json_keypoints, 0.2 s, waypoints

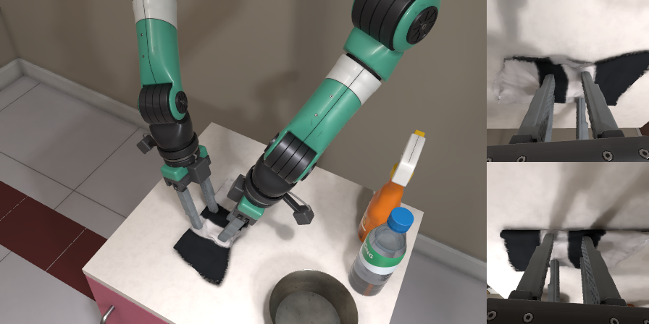R 156 -17 754, 6 35 -94, -98 18 0, 37. L 158 35 754, 4 -35 -94, 99 10 0, 35. Base. Camera 586 215 1451, -62 -24 -74, -43 90 7
{"right": {"points": [148.6, -58.7, 865.9, 184.1, -22.0, 753.6, 127.9, -11.9, 753.6]}, "left": {"points": [154.0, 76.7, 866.1, 185.9, 38.1, 753.6, 131.0, 32.4, 753.5]}, "base": [0.0, 0.0, 0.000]}

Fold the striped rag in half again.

{"right": {"points": [148.0, -58.3, 864.2, 177.4, -21.1, 751.6, 132.8, -13.1, 751.8]}, "left": {"points": [152.8, 76.2, 863.3, 179.4, 37.6, 750.6, 134.9, 33.0, 750.6]}, "base": [0.0, -0.1, 0.000]}
